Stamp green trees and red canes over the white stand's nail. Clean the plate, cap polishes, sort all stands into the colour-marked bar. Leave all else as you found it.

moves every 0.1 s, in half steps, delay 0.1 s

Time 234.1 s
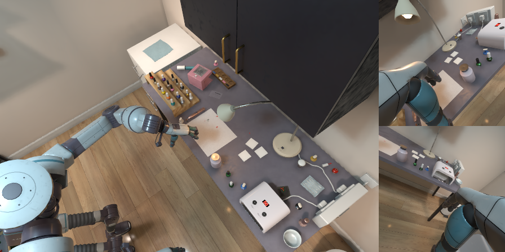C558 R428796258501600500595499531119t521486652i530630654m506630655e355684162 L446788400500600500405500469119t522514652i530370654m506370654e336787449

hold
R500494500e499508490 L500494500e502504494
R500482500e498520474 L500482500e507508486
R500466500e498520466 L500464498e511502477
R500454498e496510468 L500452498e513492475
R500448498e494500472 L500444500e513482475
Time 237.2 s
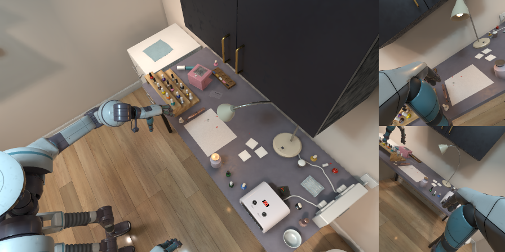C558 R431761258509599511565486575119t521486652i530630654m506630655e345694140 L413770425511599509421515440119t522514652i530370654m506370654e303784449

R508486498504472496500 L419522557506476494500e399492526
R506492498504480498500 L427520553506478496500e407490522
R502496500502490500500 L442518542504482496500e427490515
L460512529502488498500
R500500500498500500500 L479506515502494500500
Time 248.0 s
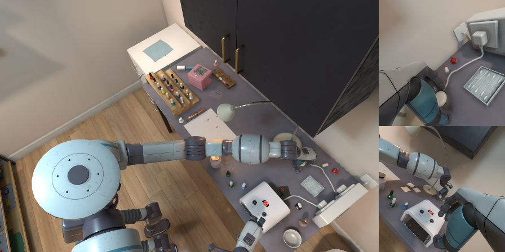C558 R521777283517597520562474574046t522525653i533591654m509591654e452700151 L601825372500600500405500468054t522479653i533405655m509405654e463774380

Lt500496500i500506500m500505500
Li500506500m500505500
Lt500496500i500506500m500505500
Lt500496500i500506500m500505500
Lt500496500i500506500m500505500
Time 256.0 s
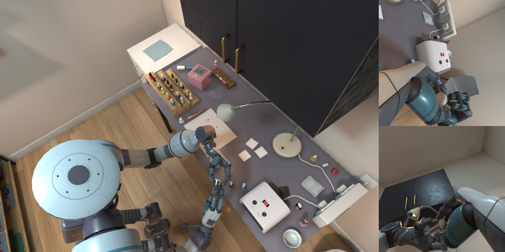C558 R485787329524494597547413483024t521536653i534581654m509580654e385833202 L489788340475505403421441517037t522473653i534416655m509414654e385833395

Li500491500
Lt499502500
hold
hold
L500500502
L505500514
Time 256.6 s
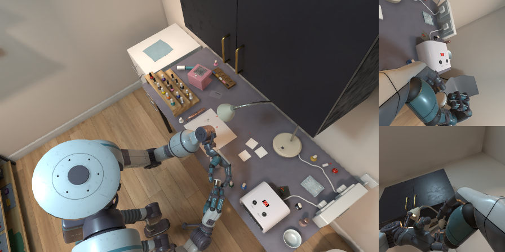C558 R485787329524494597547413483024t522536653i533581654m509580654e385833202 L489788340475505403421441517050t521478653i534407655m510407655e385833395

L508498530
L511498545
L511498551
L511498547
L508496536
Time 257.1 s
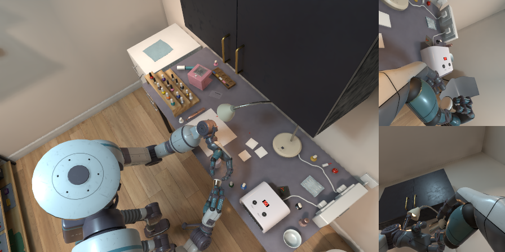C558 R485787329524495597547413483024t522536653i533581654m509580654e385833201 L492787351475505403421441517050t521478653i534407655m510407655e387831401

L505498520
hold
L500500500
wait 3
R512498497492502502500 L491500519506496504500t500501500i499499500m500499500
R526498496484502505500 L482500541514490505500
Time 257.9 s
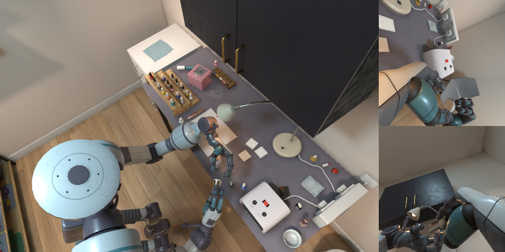C558 R486787329524495597547414484024t522536653i533581654m509580654e385833201 L492787353475506403421441517050t521478653i534407655m510407655e386829403

R538496496477502509500 L472498566523486509500t500504500i500496500m500496500e467480552
R548494495469502512500t500507499i500496499 L467500578527484510500t500501500i500499500m499499500e462474560
R554492493465504512500t500508499i500495499m500496499 L463502582527482512500t500504500i500496500m499497500e458470565
R558494492465504512500t501509498m500495498 L465506578527484512500t500501500i500499500m500499500e456466567
R556494495465504512500t501511498i499495499 L472506564523488511500t500504500i500496500m500496500e456458571
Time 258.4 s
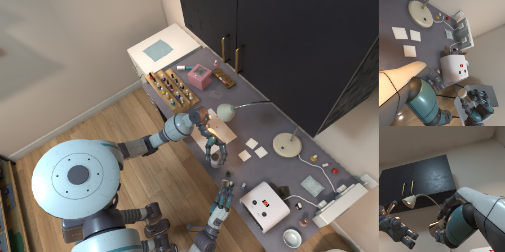C558 R497787328525521594556417504024t521536653i534580654m509580654e406824186 L485788372488525404426433492057t521481653i534403655m509403655e376823419

R558492494465504510500 L477504553519492509500t500501500i500499500m500499500e456452573
R558492494465506512500 L477510555519492509500t500504500i500496500m500496500e458454565
R558494494463506512500t501510497m500494498 L474514566521488511500t500501500i500499500m500499500e459460553
R556494497463504512500 L471518578525486513500t500504500i500496500m500496500e459460549
R558492494465504512500 L469520586529486514500t500501500i500499500m500499500e461454550
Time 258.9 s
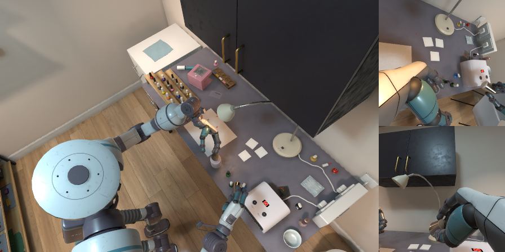C558 R512787326524553581565429527023t521536653i534580655m509580654e438803173 L478791389495542409434430472064t521484653i534400655m509400655e365811435

R560494494465504512500e607408487 L472524592531486516500t500504500i500496500m500496500e465450550
R558494494463504512500e592426504 L476526592531484518500t500501500i500499500m500499500e467444550
R558494496463504512500 L481526589531484518500t500505500i500496500m500496500e460416569
R556494499465504512500 L487526589531486518500t500502500i500499500m500499500e459388583
R558496496465504512500 L492526591529484518500t500505500i500496500m500496500e474402566
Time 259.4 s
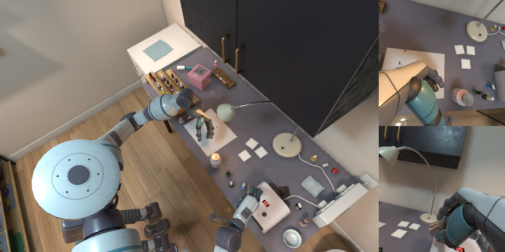C558 R527787324519578559574448544023t521536653i534580655m509580654e463784174 L473799413498564424451433445073t521488653i534395655m509395655e355792451

R558496496465504512500 L498526590529484518500t500502500i500498500m500498500e498440536
R558496498465502512500 L503526588529484520500t500505500i500495500m500495500e512448529
R558496498465502512500 L509524586529484520500t500502500i500498500m500498500e522444531
R558496500465504512500 L515524587529484520500t500504500i500496500m500495500e534454524
R558496500463504512500 L521524585529484520500t500502500i500498500m500498500e541458520
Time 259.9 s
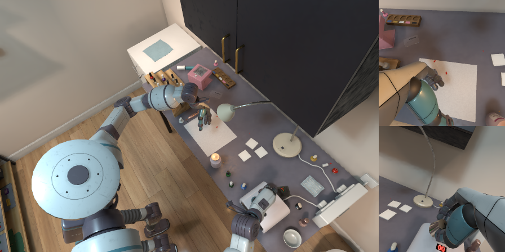C558 R542787322511594531580473554023t521536653i534580655m509580654e481774187 L473806438494581442472443423082t521493653i534391655m509391655e359777460

R558496500465504512500 L527522584529486520500t500505500i500495500m500495500e553464515
R554498499467504512500 L531520584527486522500t500507500i500493500m500493500e561464512
R544500499473502510500 L537522582527484522500e572472506
R534498500480502505500 L541518582527484522500e578468503
R518498501488502503500t501508498m499495498 L543518578527484522500e584478495
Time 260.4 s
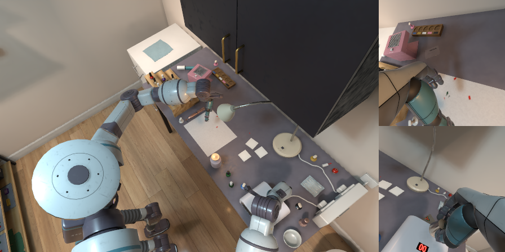C558 R555787321501600505583496556023t521536653i534580655m509580654e492768200 L479812459485590459491458410097t521501653i534383655m509383655e371769462

R504498500t501507499i499496499m499496499 L545514573525486520500e585488487
Rt501506499 L538512560521490517500
L529510544517492513500
R500500500i500496499 L515506521512496507500
L506504504
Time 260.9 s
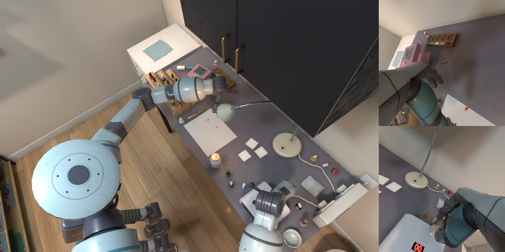C558 R557787320500600500583501555024t522536653i533580655m508579655e494767203 L488815478473593474509475403099t521502653i534383655m509382655e391766459

L502502498
L502500498
hold
hold
hold
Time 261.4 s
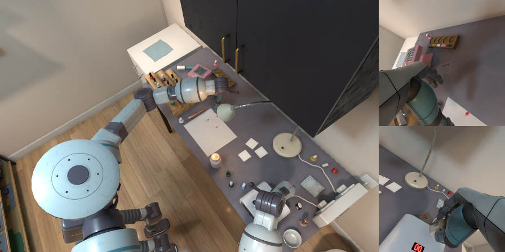C558 R557787320500600500583500555023t522536653i534580655m508579654e494767203 L489816478472593477509478403099t521502653i534383655m509382655e392766459

L502502498
hold
hold
hold
Lt506497501i500496499m500499500
Lt540474500i501483495m500489500
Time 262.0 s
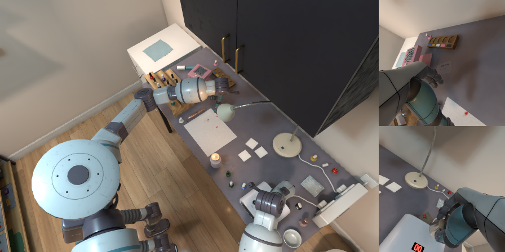C558 R557787320500600500583500555023t522536653i534580655m508579654e494767203 L489816478472593477509478403099t522501654i534382655m509382655e392766459

Lt567441484i503459482m499468497
Lt563413461i503450470m498451488
Lt521404444m497445474
Lt484425451m498463476
Lt475458472i501492492
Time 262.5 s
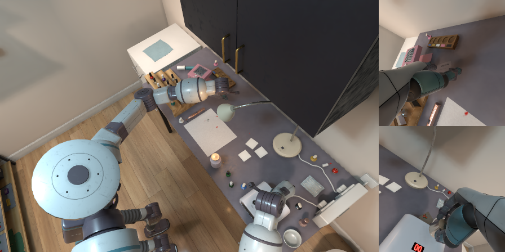C558 R557787320500600500583500555023t522536653i534580655m508579654e494767203 L489816478472593477509478403045t590388601i537327625m506316632e392766459

Lt486485489m500494493
Lt493496498
L504508500t496499501
L514524501500498500500
L522540501500496500500
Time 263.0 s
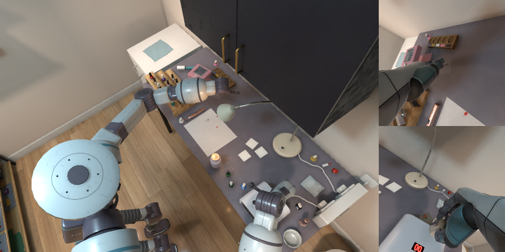C558 R557787320500600500583500555023t522536653i534580655m508579654e494767203 L490818478472593476509478403035t572372591i538323620m506310626e393767458

L528550500500496500500
L526550500500496500500
L520542499
L512532499502498498500
L504528500
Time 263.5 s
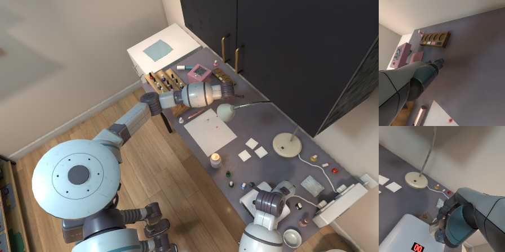C558 R557787320500600500583500555023t522536653i534580655m508579654e494767203 L496830478473593475512478403035t572372592i538323620m506310625e400772454

L500520500e500502500
L500510500500500500500
Li500501500
hold
Li500500499
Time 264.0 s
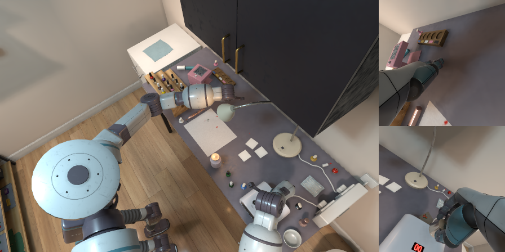C558 R557787320500600500583500555023t522536653i534580655m508579654e494767203 L496832478473593476512478403035t572372592i538323619m506310625e400772454

hold
Li500501501m500500501
L498500500
Li500502502m500501501
Li500500501m500503503
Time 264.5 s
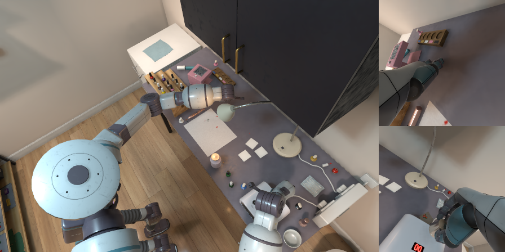C558 R557787320500600500583500555023t522536653i534580655m508579654e494767203 L496832478473593476512478403035t572372592i537323619m506310626e399772454

Li500500501
Lm500500499
hold
L500500496
L505502480498496500500
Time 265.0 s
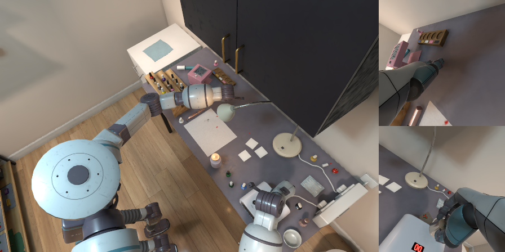C558 R557787320500600500583500555023t522536653i534580655m508579654e494767203 L496832478473593476512479403035t572372592i537323620m506311625e399772454

L512502461498492500500
L515502449500490500500m500501501
L517504445500490500500m500501502
L515504443498490500500m500500501
L513502443498490500500
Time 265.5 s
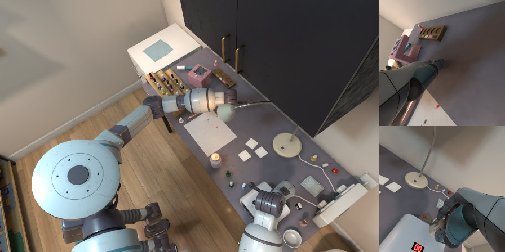C558 R557787320500600500583500555023t522536653i534580655m508579654e494767203 L499832467476594474520479404035t572372592i537323619m506310625e402775451

L511502443498490502500
L509504443498490502500
L506504441496492500500i501501500
L501502444496492500500m501501500
L497502452496494500500i501501501
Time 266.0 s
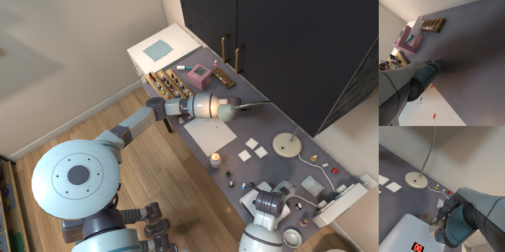C558 R557787320500600500583500555023t522536653i534580655m508579654e494767203 L501833450478594472528479406035t572372592i537323619m506310625e407775449

Rt500507498m501498499 L494502460496496500500i501502502m500501501
L492502464496496500500m500502502
L492504468496496500500m500502503
L495504480i500501502
L500502494496498500500i500501502
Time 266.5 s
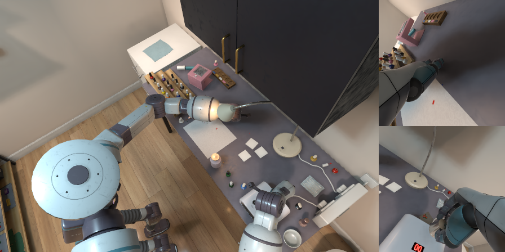C558 R557787320500600500583500555024t521536653i534580655m509580655e494767203 L500833441479594472531479407035t572372592i538323619m506310625e407772450

L500502500
Li500502502
Le500484508
hold
L496502492
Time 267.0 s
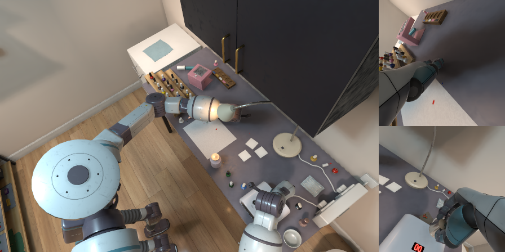C558 R557787320500600500583500555024t521536653i534580655m509580655e494767203 L500833441478593472532479407035t572372592i538323619m506311626e408769451

L490500475496496500500i500501502
L488500469498494500500
L488502471498494498500
L484502475496494498500
L480502473496496500500i499500500
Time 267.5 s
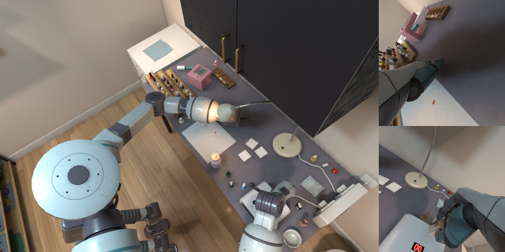C558 R557787320500600500583500555024t521536653i534580655m509580655e494767203 L496833434480594471536479409035t572372592i538323620m506311626e407769452

L485502481496496500500i500500499m500501501
hold
L498502498i500501501
hold
Lm500501501e502484506
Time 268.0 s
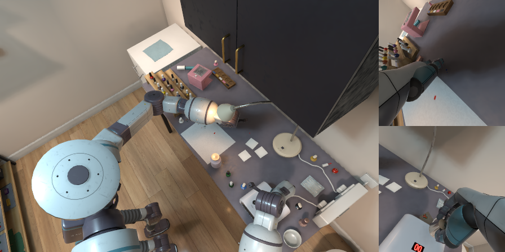C558 R557787320500600500583500555024t521536653i534580655m509580655e494767203 L494832432480593470537479410035t572372592i537323619m506311626e406768453

hold
L507502514m500501501e504480506
L516502529i501500501e508472507
Rt502506499i499495499m500496499 L516490531e509458511
L507476522498504500500i501500500e503454514
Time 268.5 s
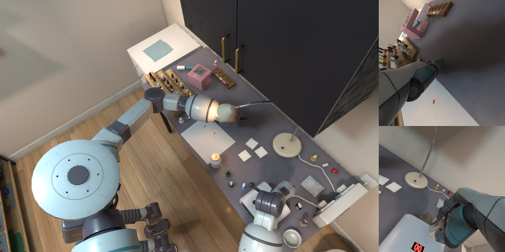C558 R557787320500600500583500555024t521536653i534580655m509580655e494767203 L496832435480593470537479410035t572372592i537322619m506311626e407763454

L487468513498512498500i501499499m501500500e485446523
L462472508500524498500i500499498e466446530
L446476507500532500500i500500499m500499499e452442535
L440480508500536500500e444446533
L438480508498536500500e436460530
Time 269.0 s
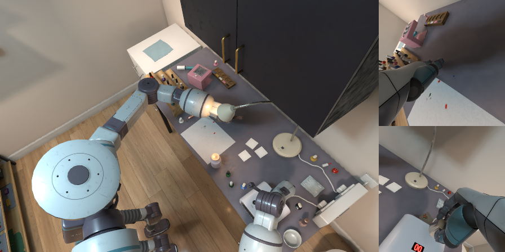C558 R557787320500600500583500555024t522535653i534579655m509579654e494767203 L489826438475593474520479404035t572372592i538323619m507311626e402749460

L440480508498536500500e433472526
L450482505500530500500i500500501
L462486504500524500500
L478492501498514502500
hold
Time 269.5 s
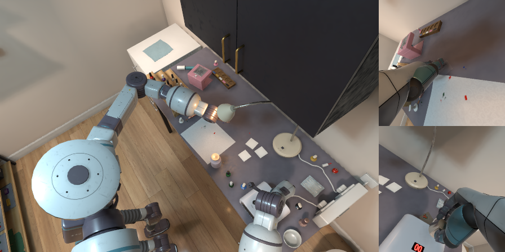C558 R557787320500600500583500555024t522535653i534579655m509579654e494767203 L475821440469593482492478403035t572372592i538322620m506310626e386741467

Li500500499
hold
Li500500499
L514508499500494500500
Rt500508498m500498499 L532518496500486500500
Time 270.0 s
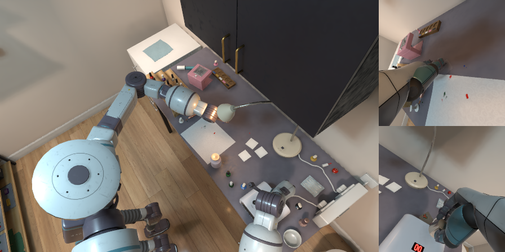C558 R557787320500600500583500555024t522535653i534579655m509579654e494767203 L476822440469593481494478403035t572372592i538323619m506310626e387742467

L548526491500480500500
L556530491500476500500
L548528493502480500500
L532526494502486500500e539512484
L516526497
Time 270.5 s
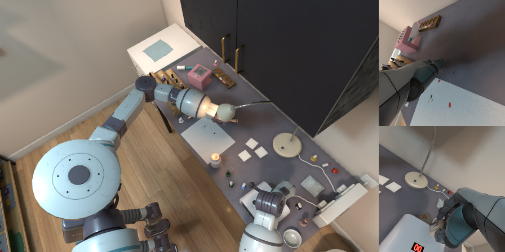C558 R557787320500600500583500555023t522536653i534580655m509580654e494767203 L488829438472593476511478403035t572372592i538323619m506310626e400747462

L506524500500498498500
L500518500
hold
Li500501502
hold
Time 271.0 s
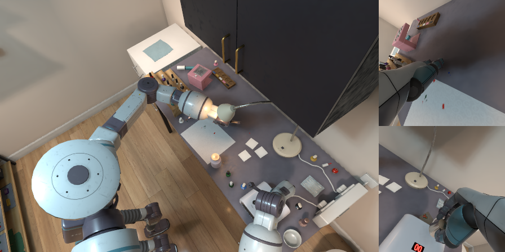C558 R557787320500600500583500555023t522536653i534580655m509580654e494767203 L489832438473593476511478403035t572372592i538322618m506310625e401748461

Lm500501501
L500502502498498500500i500501501
L506502506498492500500
L513502511498482500500
L521504521498472500500m501500501
L528504528498466500500
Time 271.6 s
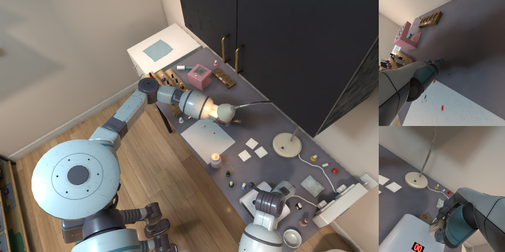C558 R557787320500600500583500555023t522536653i534580655m509580654e494767203 L491832439475593474520478404035t572372592i537323620m506310625e403749460

L528504534498462500500
L528502536498460500500m500502502
L526502538498460500500m500503503
L523504541500460498500m500502502
L514504539500462498500i501500500m500500499
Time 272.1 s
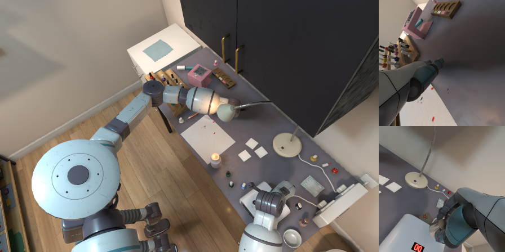C558 R557787320500600500583500555023t522536653i534580655m509580654e494767203 L498832448485593467552479417034t572372592i537323620m506311627e410752456

L506502536498466498500
L497502522498476498500m501500499
L486504507498484500500
L473504490498490500500m501501501
L463502478m500502502
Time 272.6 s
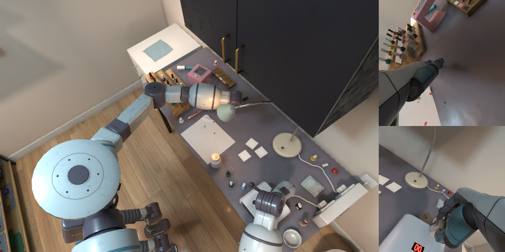C558 R557787320500600500583500555023t522536653i534580655m509580654e494767203 L498833454493593465570479431035t572372592i538322619m507311625e409754456

L456502473498498498500
L458502473m500502503
L473504482
hold
Li499501502m500500501
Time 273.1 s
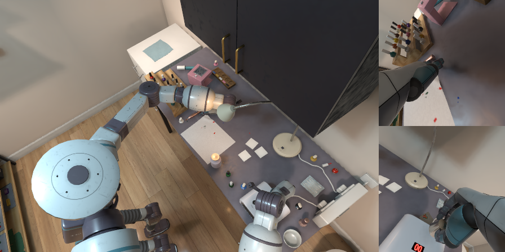C558 R557787320500600500583500555023t522536653i534580655m509580654e494767203 L490833448494594465571479432035t572372592i538322619m507311626e402754459

hold
L498502500i500501501m500500501
Rt502507499 L486500493i500501501
L473500482m500503503
L469500478498502498500i500501501m500505505
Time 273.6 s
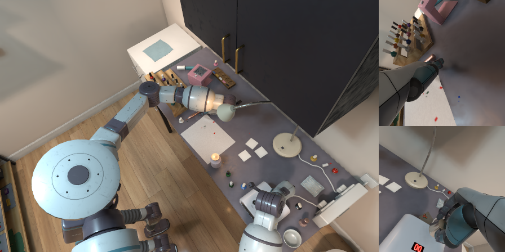C558 R557787320500600500583500555024t522536653i534580655m509580654e494767203 L489833448494593465571479432036t572372592i537322619m506310626e401755459

L471502478i500502501m500500499
L466504476i500501500m500497496
L460506470496502498500i500499499m500496494
L456504467496504498500m500496494
L454502467498506498500m500497494
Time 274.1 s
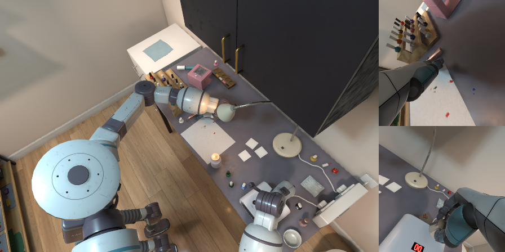C558 R557787320500600500583500555024t523535653i534580655m509579654e494767203 L479832441493593465569479431034t572372592i537323619m506312629e392755462

L456502467498508498500
L458502467496508498500m500499495
L458502467496510500500m500499498
L456502467498512500500i500501501m500502503
L456502467498512500500m500503505
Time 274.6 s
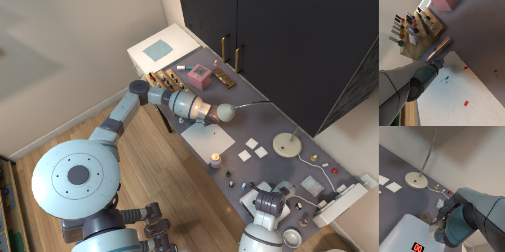C558 R557787320500600500583500555024t523535653i534580655m509579654e494767203 L469833433491593465564479426036t572372592i537322618m506310622e385755464

L458502467498514500500m500502504
L458502469498516500500i501502502m500499500
L458504467498516500500m500499500
Rt500507498 L456504467496516500500
L456502469496516500500
